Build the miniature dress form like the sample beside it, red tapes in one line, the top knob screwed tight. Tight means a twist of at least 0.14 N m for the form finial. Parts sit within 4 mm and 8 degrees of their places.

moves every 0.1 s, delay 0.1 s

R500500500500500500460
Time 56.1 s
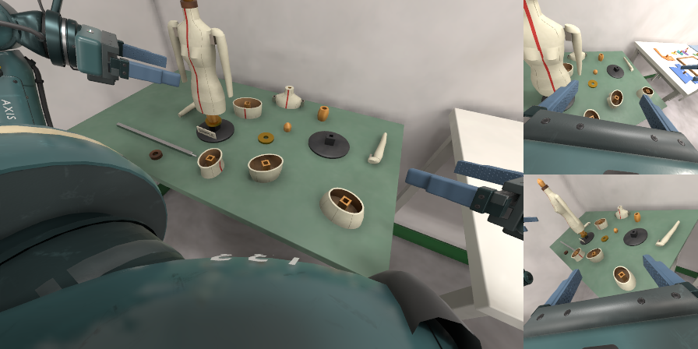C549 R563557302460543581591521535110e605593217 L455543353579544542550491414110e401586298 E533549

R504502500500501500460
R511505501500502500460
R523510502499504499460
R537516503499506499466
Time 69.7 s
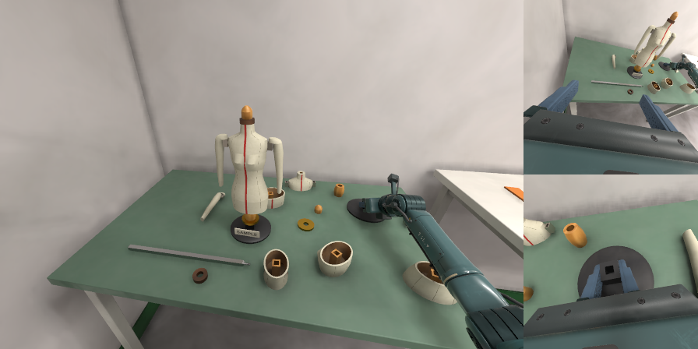C529 R595617409496558581600501504028e593593289 L389550295536545582593491464110e381593218 E494529

hold
R500496499
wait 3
R500499499500500500525
R500500500
R500502500
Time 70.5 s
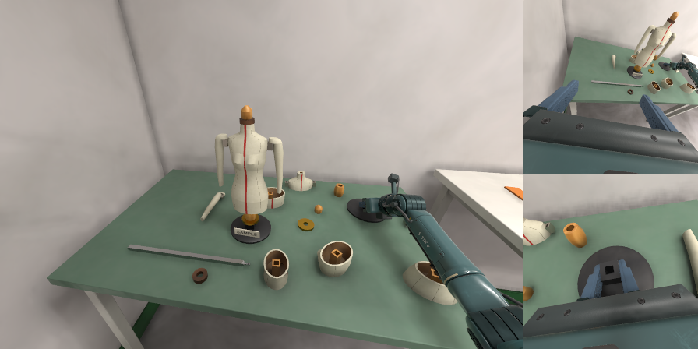C529 R595617409496558581600501504029e593593289 L389550295536545582593491464110e381593218 E494529

R499507500499500499500
R499505500
hold
R500502499
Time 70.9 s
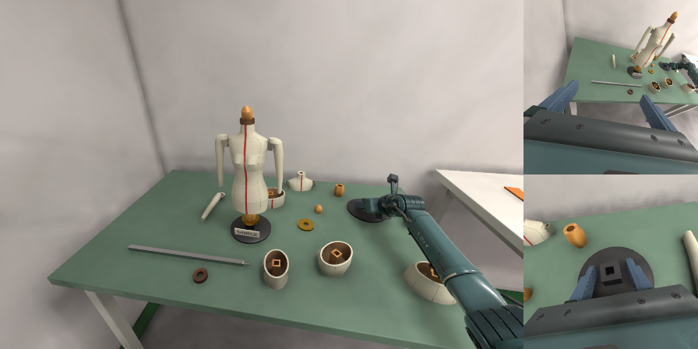C529 R596617409497558582600500504053e593593289 L389550295536544582593491464110e381593218 E494529

R500499495
R501495490
R501487482
R500480474500501501500
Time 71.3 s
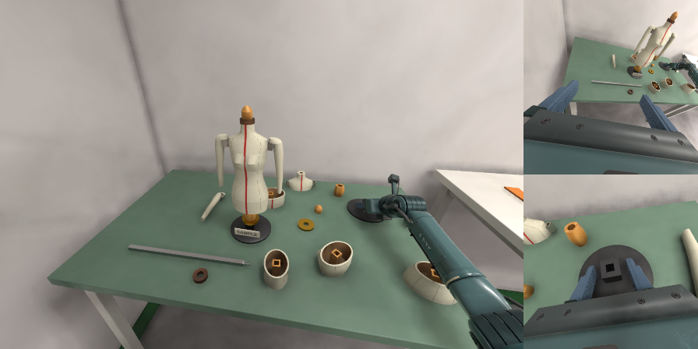C529 R595616407497558582600500504053e594594288 L389550295536544582593491464110e381593218 E494529

R496477467497504504500
R490477465493508508476
R479477465488512512500
R470477463485516516500
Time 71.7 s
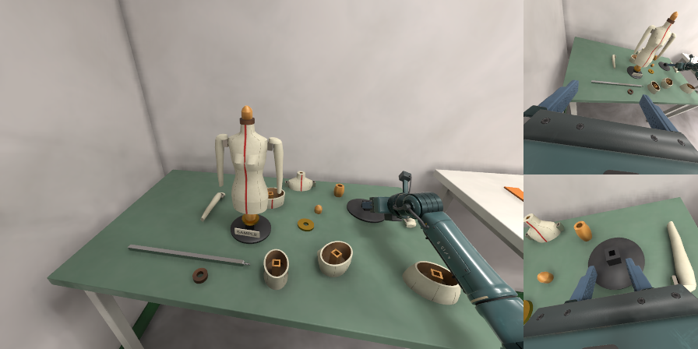C529 R594608395498561579600506498048e600596279 L389550295536544582593491464110e381593218 E494529

R462477464484518517500
R458479467485517517500e488498515
R454481470486516516500e495490517
R451482471487515514500e501483518
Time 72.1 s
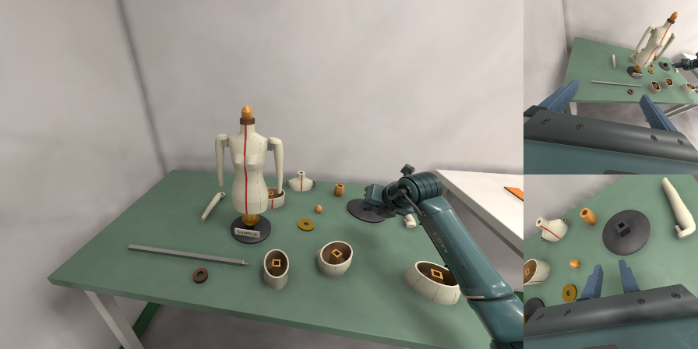C529 R580599380499576565593525473029e597597282 L389550295536544582593491464110e381593218 E494529

R450483473488514513500e501480520
R448484474488513513500e498480522
R447486476489512513500e494480523
R447487478489512512500e490480524
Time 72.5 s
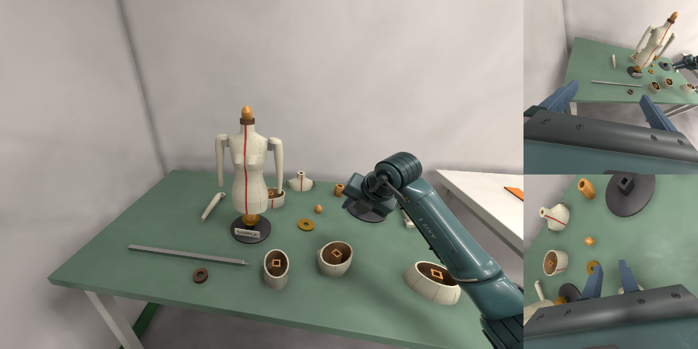C529 R559592368495586552579535450029e597589290 L389550295536544582593491464110e381593218 E494529

R445487479490512512500e487480524
R445488480490511512500e485480523
R445490481490511512500e482480523
R444491483490512512500e481480522
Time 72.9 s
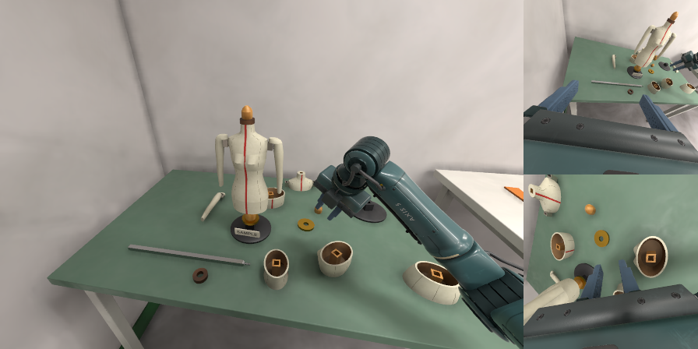C529 R537587359488591540563538433029e592581299 L389550295536544582593491464110e381593218 E494529

R443493484491512511500e479479521
R443494485491512511500e476482519
R443496486490512511500e468490517
R442497488490512512500e461501513
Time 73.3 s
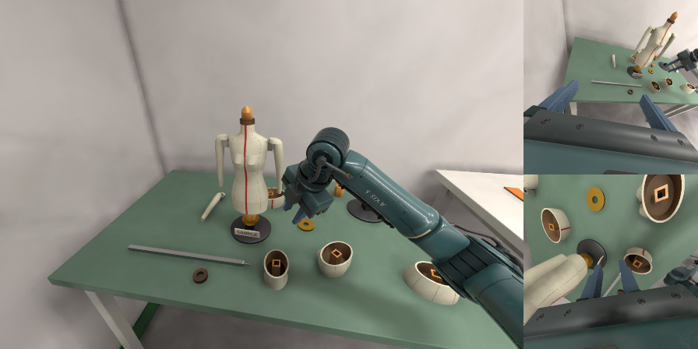C529 R514584352479593530545537419029e583573308 L389550295536544582593491464110e381593218 E494529

R442499490490512512500
R442502492490512512500
R442506495490512512500
R442510497490513513500
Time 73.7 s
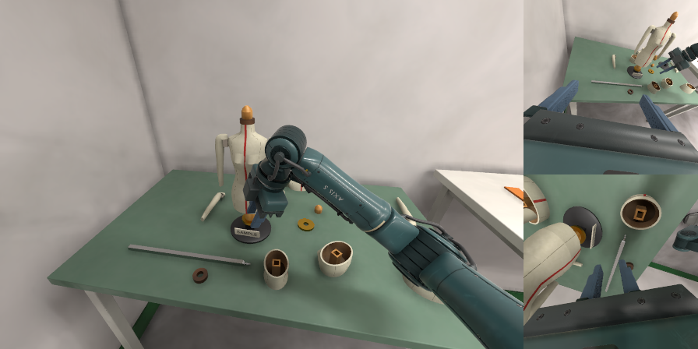C529 R490583347468592521524529407029e566574312 L389550295536544582593491464110e381593218 E494529

R444515501489514513500
R445519505488515514500
R451526510488514513500
R456532512489513513500
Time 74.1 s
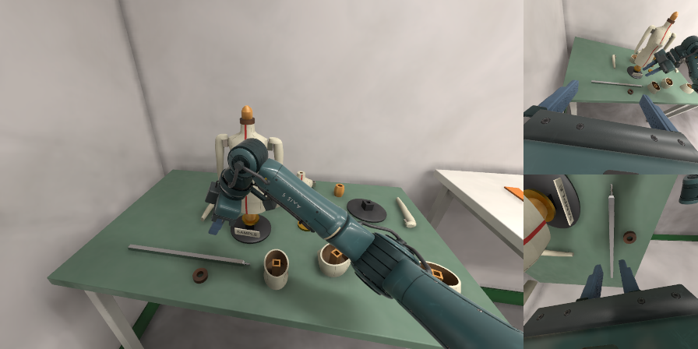C529 R466589347455588513501515401029e549578311 L389550295536544582593491464110e381593218 E494529

R466536512492510510500
R475537509495506506500
R485532506499503503500
R491523503
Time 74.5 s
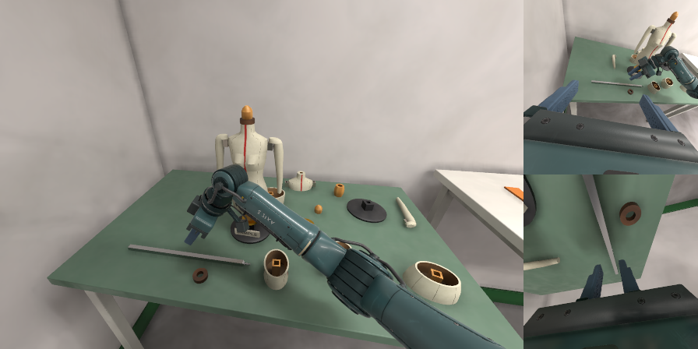C529 R451603351445583508486500401029e539583306 L389550295536544582593491464110e381593218 E494529

R496513501
R499505501500500500500
hold
hold
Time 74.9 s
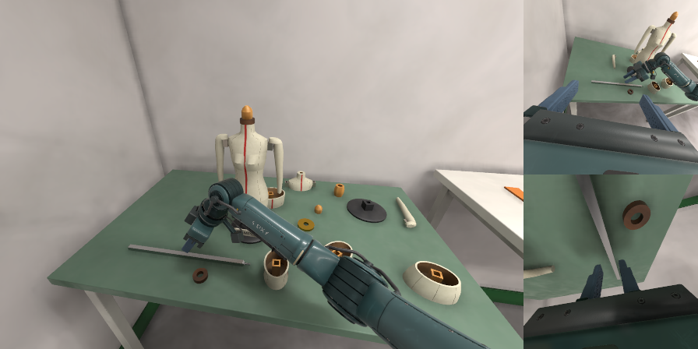C529 R448610352444582509485500401029e538585305 L389550295536544582593491464110e381593218 E494529

R497505501
R493512501500500501500
R489519501
R488523502500500502500
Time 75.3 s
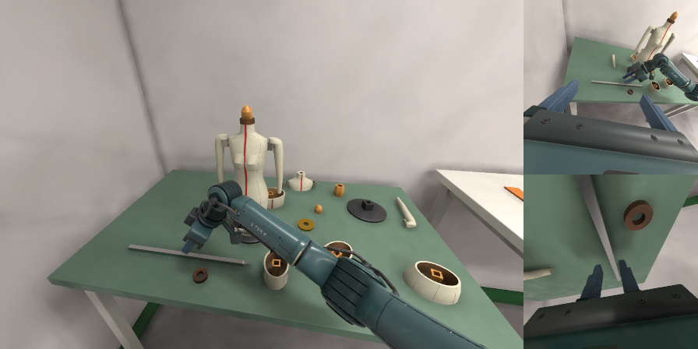C529 R447612352443582509485500401029e537585304 L389550295536544582593491464110e381593218 E494529

R489521502
R491516501
R495508501
hold
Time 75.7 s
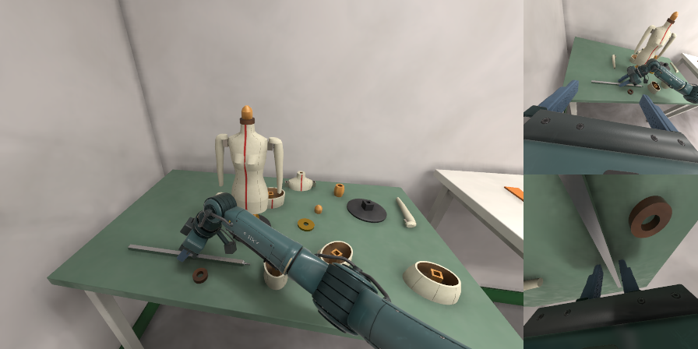C529 R442620353442581509485500401029e533587302 L389550295536544582593491464110e381593218 E494529

R500500500
R500499500500500500470
R500500500
hold
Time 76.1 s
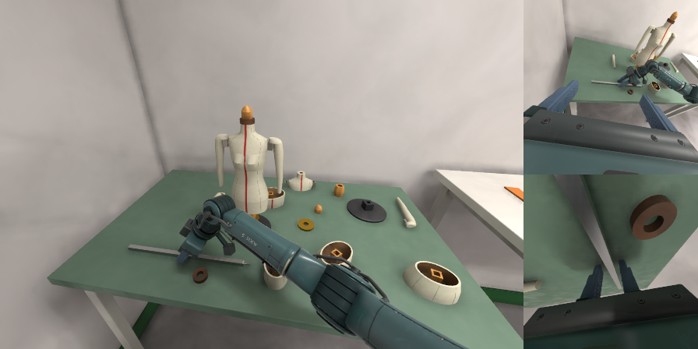C529 R442621353442581509485500401026e532587302 L389550295536544582593491464110e381593218 E494529

hold
hold
hold
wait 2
R500493500
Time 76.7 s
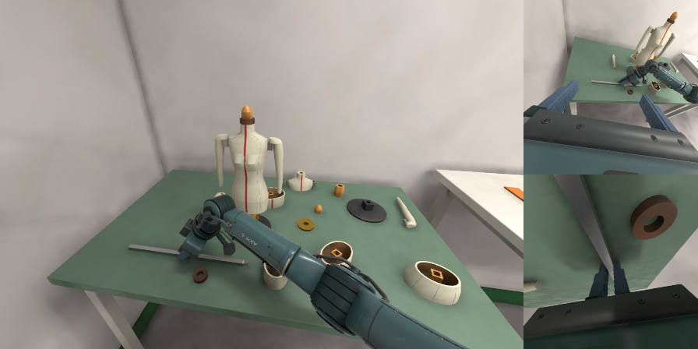C529 R442621353442581509484500401011e532587302 L389550295536544582593491464110e381593218 E494529

R501485500
R504474500502499500500
R510468498504497498500
R522467496508495495500
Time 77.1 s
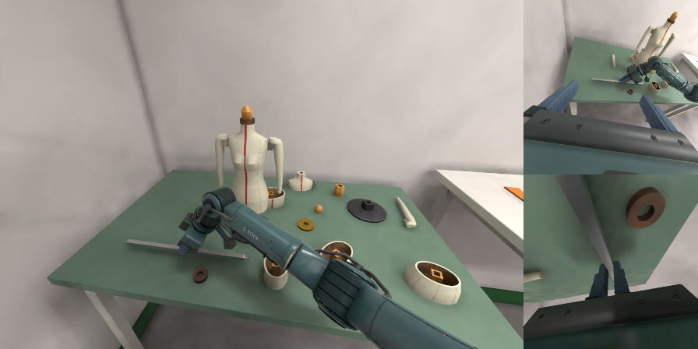C529 R443613353442581510485502401011e533585303 L389550295536544582593491464110e381593218 E494529

R533469494511493492500
R543472493513491490500
R547473493514489488500e535495508
R551474495515489488500e536493507
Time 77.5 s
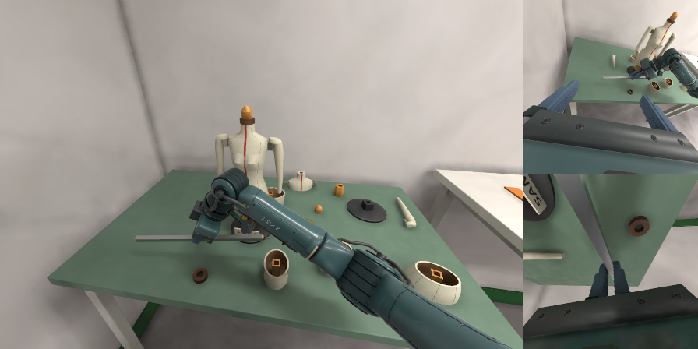C529 R457601350451585518497519402011e544583307 L389550295536544582593491464110e381593218 E494529

R551474498514489488500
R552475501513488488500
R552476503512488488500
R553476505512488488500
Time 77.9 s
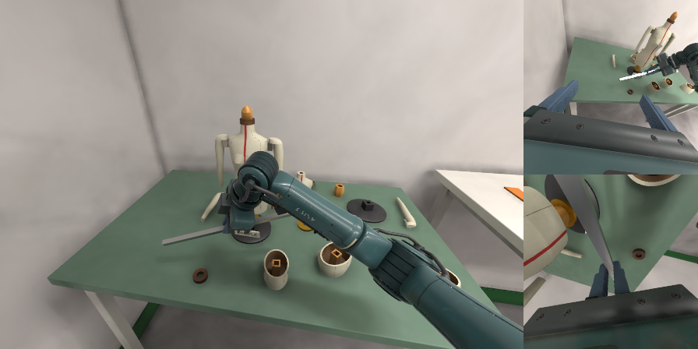C529 R478591349462588529518537409011e559580310 L389551295536544582593491464110e381593218 E494529

R553477507511488488500
R553477509511488487500
R552478510510488488500
R552478511510488488500
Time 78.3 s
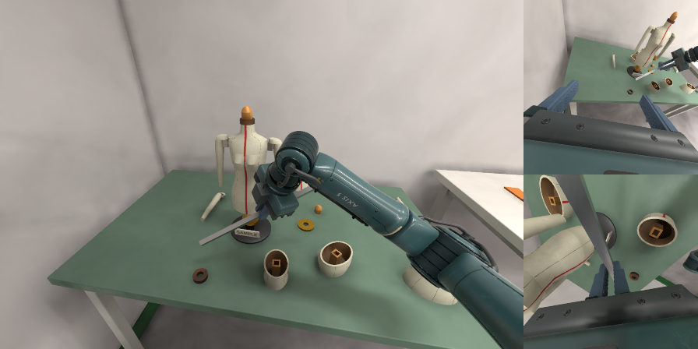C529 R500581352471588538540547421011e575573311 L389551295536544582593491464110e381593218 E494529

R552479512509489488500
R552480514509489488500
R552481516509488489500
R552481517509488488500
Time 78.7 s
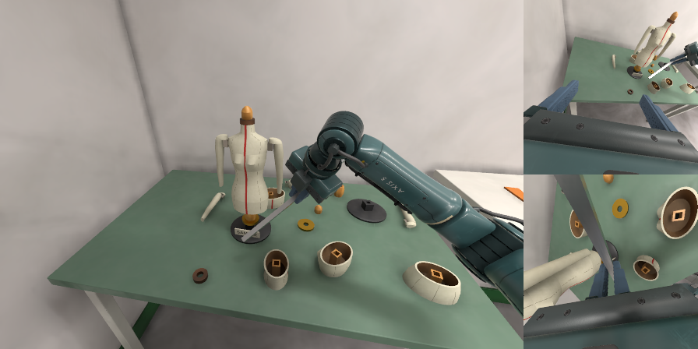C529 R522573358479587545560548436011e590565307 L389551295536544582593491464110e381593218 E494529

R552482517509488488500
R551483519509489488500
R551484521509489488500
R551485522508489487500
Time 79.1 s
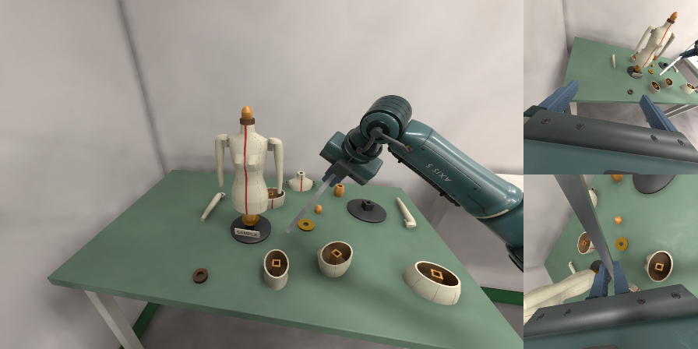C529 R543566366485583553577543454011e603560301 L389551295536544582593491464110e381593218 E494529

R550487523508489487500
R549488525509488487500
R549489527510488487500
R549490528510489487500
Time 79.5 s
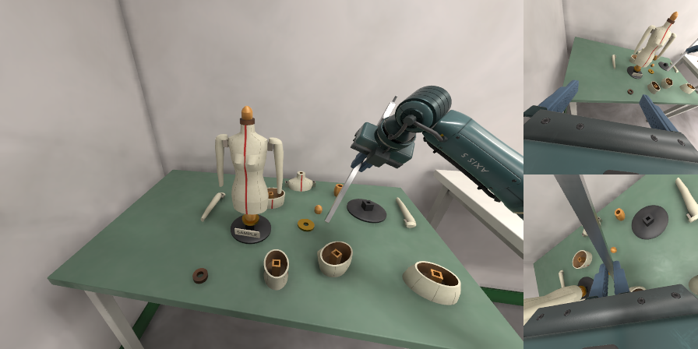C529 R564560376491578562591532473011e611556294 L389551295536544582593491464110e381593218 E494529

R548492530510489486500
R546495533511489486500
R543499535512489486500
R538505537513490486500
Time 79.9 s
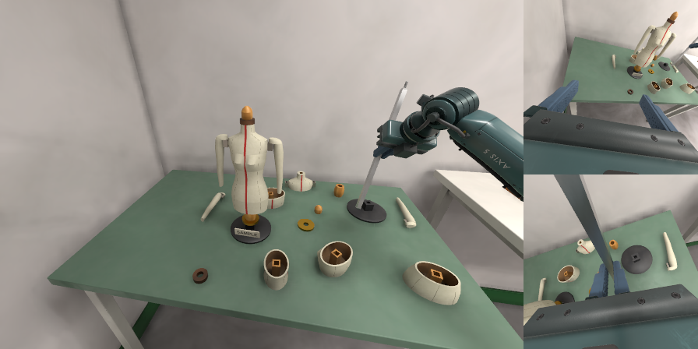C529 R583558389495569572598516491011e615555290 L389551295536544582593491464110e381593218 E494529

R532510536513491487500
R520515529509493491500
R510518520505496495500
R502518512
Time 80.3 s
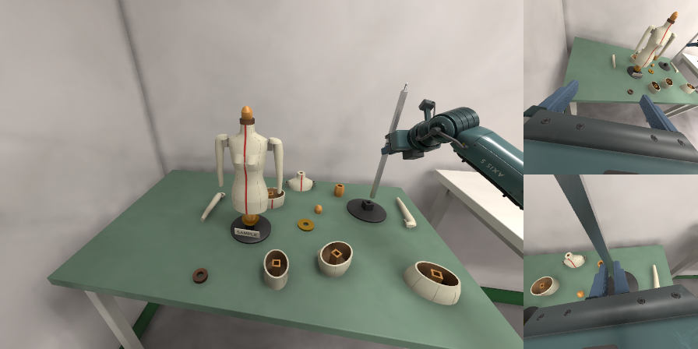C529 R595562403496558581600501504011e614557290 L389551295536544582593491464110e381593218 E494529

R500516507
R499508503501500500500
hold
hold
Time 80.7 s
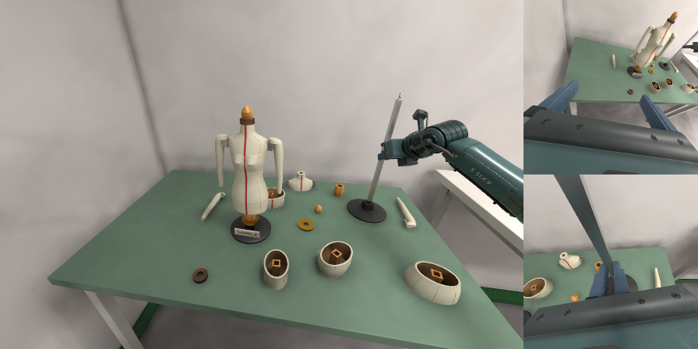C529 R595567406496557582600500504011e613559291 L389551295536544582593491464110e381593218 E494529

hold
R500500500
R499501499
R499502498500500501500
R499503498501499501500
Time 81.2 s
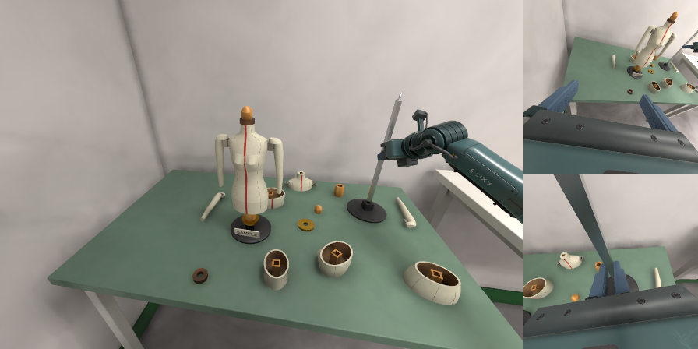C529 R595568405496557582600500504011e613559291 L389551295536544582593491464110e381593218 E494529

R500504498
R500505499
R500504500
R500504500
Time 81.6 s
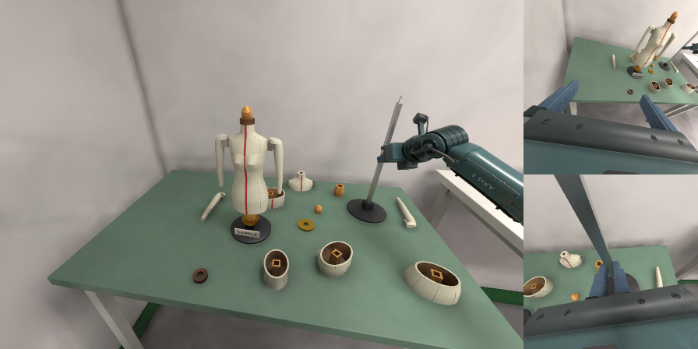C529 R595569405495556582600501505011e614560289 L389551295536544582593491464110e381593218 E494529

R499504500
R499503499
R500502500
R500501500
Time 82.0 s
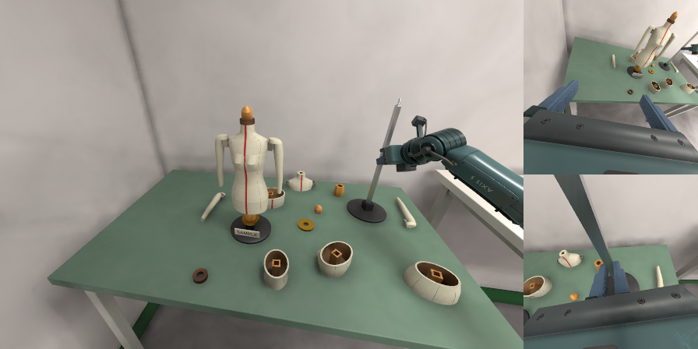C529 R595571405495556582600501505011e614561289 L389551295536544582593491464110e381593218 E494529

hold
hold
hold
R500505500
R500510499
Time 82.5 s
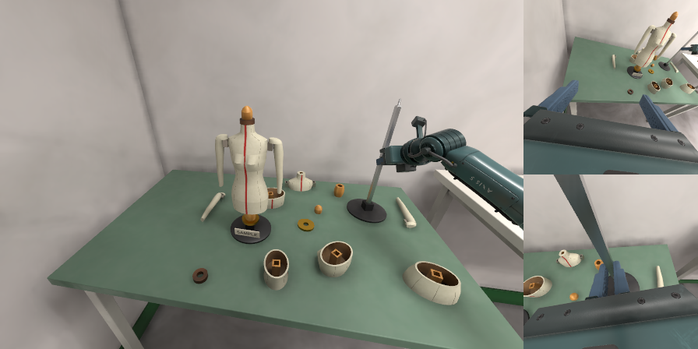C529 R595571405495557582600501505011e614561289 L389551295536544582593491464110e381593218 E494529

R500512499
R500508500
R500505500
R500503500500501500525
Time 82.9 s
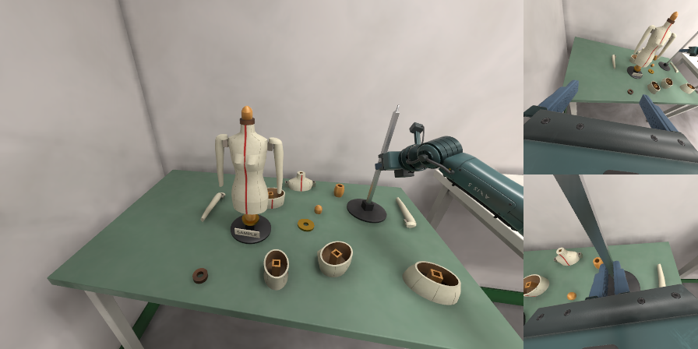C529 R595576405495556582600501505011e615562288 L389551295536544582593491464110e381593218 E494529

hold
hold
R500501500
hold
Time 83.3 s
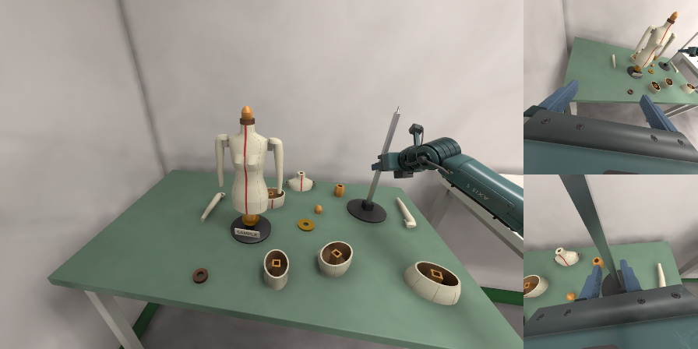C529 R595576405496556582600501504036e614563288 L389551295536544582593491464110e381593218 E494529

hold
R500500499
R500496495
R500492489499499500500
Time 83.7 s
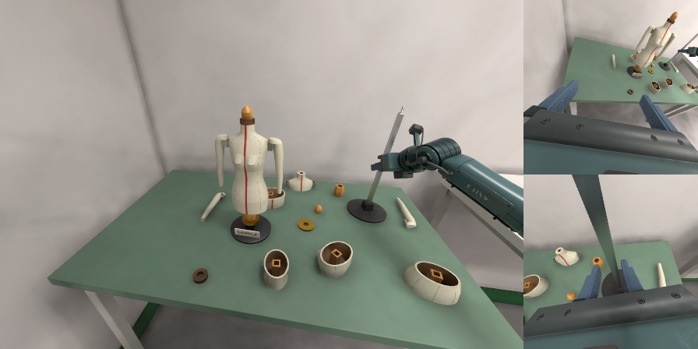C529 R595576404496557582600501504036e615563288 L389551295536544582593491464110e381593218 E494529

R498488479499497500500
R493488471499493500540
R481496466499483499540
R468508465498473499540
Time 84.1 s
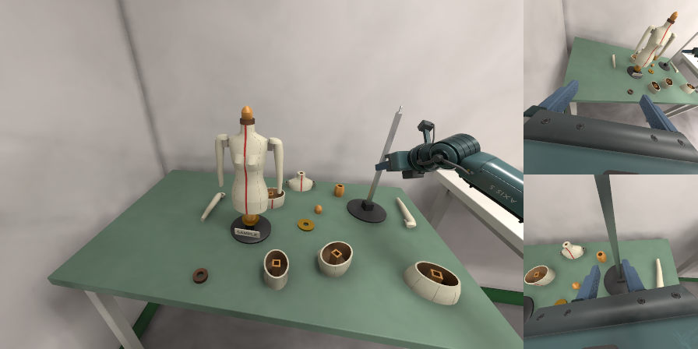C529 R593572395490557581599501511044e619560282 L389551295536544582593491464110e381593218 E494529

R459519470499468499533
R455527476501468500500
R454534483502470501500
R454536487502472502500
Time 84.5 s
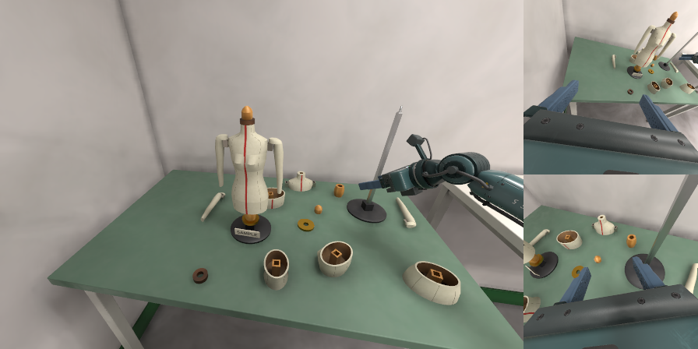C529 R576580383458558570585499552080e624560275 L389551295536544582593491464110e381593218 E494529

R454536490502473503500
R455536493503474503500
R456535496502473503500
R457534499500474503500
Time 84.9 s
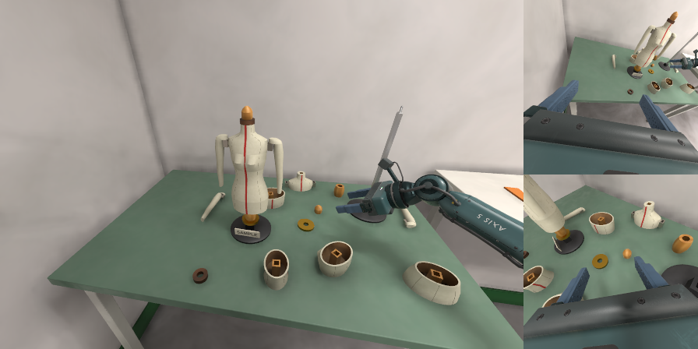C529 R560593380435554554563499577081e619570279 L389551295536544582593491464110e381593218 E494529

R464531503500481503500
R473530505500491501500
R483524505500497500500
R489517504
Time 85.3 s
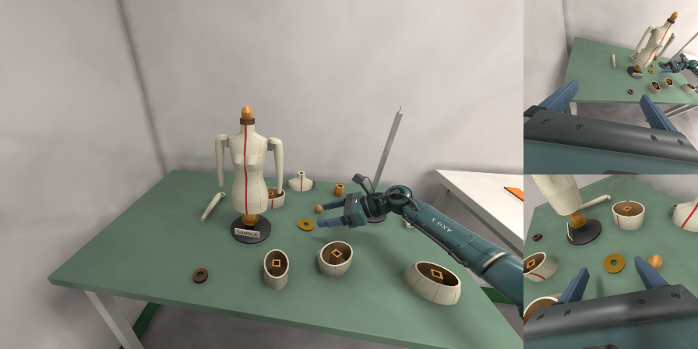C529 R544608381421551534540501592081e607579288 L389551295536544582593491464110e381593218 E494529

R495508502
hold
hold
hold
R496505503
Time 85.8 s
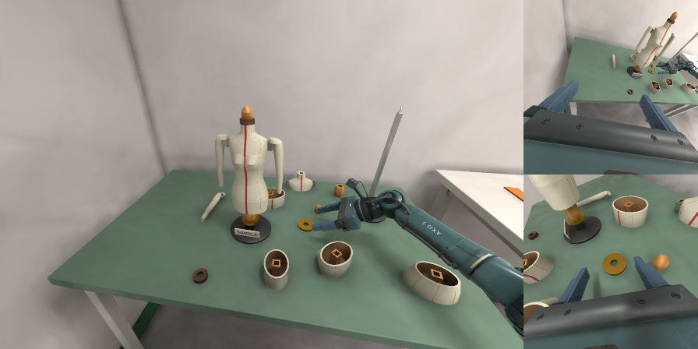C529 R542611381421551534540501592081e604581290 L389551295536544582593491464110e381593218 E494529

R491510506501500500500
R486515508
R484517509501500499500
R485516508
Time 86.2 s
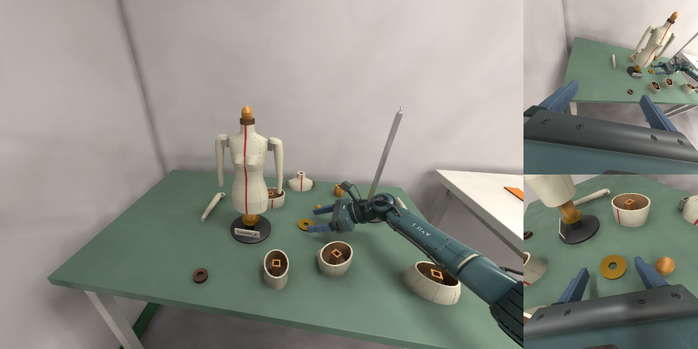C529 R538616384421551534540500592081e600583292 L389551295536544582593491464110e381593218 E494529

R488512506
R494507504
hold
hold
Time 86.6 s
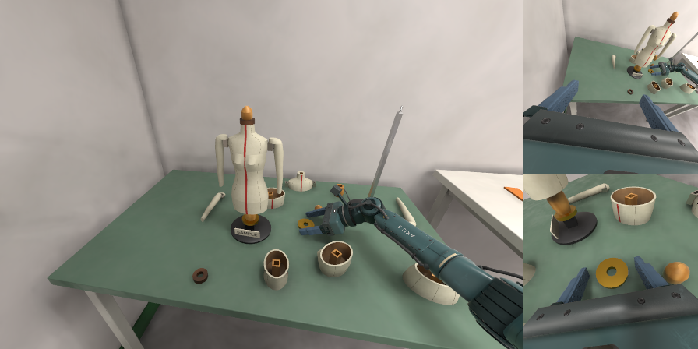C529 R534620386421551535540499592081e595585294 L389551295536544582593491464110e381593218 E494529

R500500500501500500462
hold
hold
R501500500
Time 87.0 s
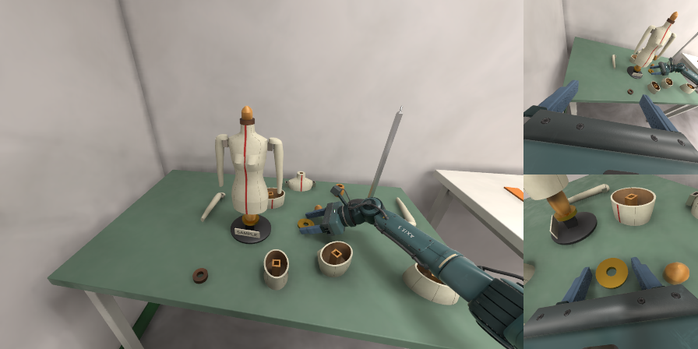C529 R534620386421551535540499592066e595585294 L389551295536544582593491464110e381593218 E494529

hold
hold
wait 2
R500493500
R501485500500501500500
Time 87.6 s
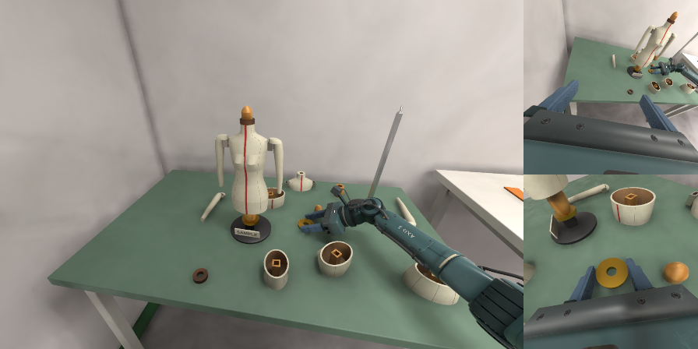C529 R534620386421551535540499592054e595585294 L389551295536544582593491464110e381593218 E494529

R503472501500502500500
R506464501499503500500
R511456502499504500500
R516451502499506501500
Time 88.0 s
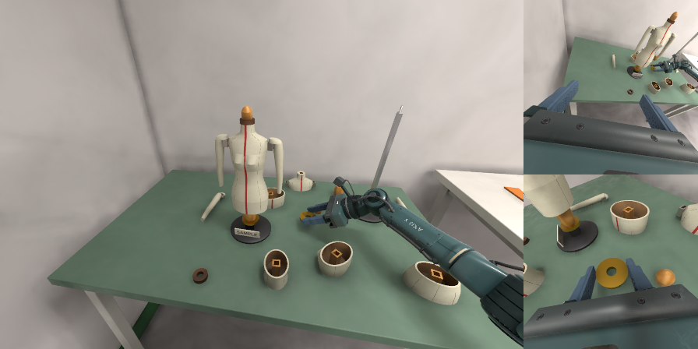C529 R535610386423552537542499591054e599581294 L389551295536544582593491464110e381593218 E494529

R520448502499508501500
R521447502499508500500
R521447502499508500500
R522447502499509500500
